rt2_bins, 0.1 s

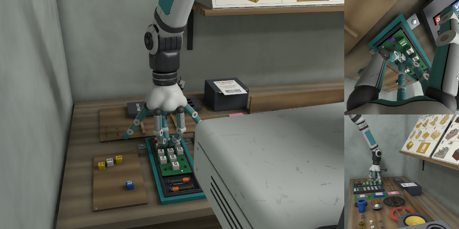R 534 157 865, -11 0 -99, -99 5 11, 15, tips 0 -16 147, 103 -34 137, 9 12 146, -9 12 146, -103 -33 138. Base. Camera -133 320 1289, 86 -23 -46, -25 -97 0

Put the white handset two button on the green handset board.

0 128 127 127 131 127 129 255 128 128 128 128 128 128 128 128 128 128 128 128 128 128 128 128 128 128
